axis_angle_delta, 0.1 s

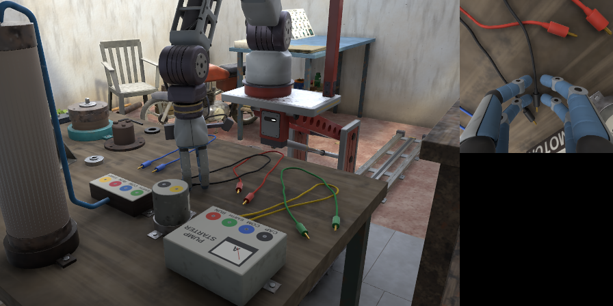R 837 169 16, -3 3 -100, 68 74 1, 12, tips 18 -14 147, 18 14 147, -18 15 147, -18 -15 146. Camera 1405 703 395, -73 -57 -38, -61 80 -1

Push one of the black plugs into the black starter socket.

position: 0.0 0.0 -0.3; rotation: 0.48 0.87 0.13 0.2; gripper: 0.4; thumb: 0.0 0.5 0.0; index: 0.0 -0.5 0.0; middle: 0.0 -0.5 0.0; ring: 0.0 0.5 0.0
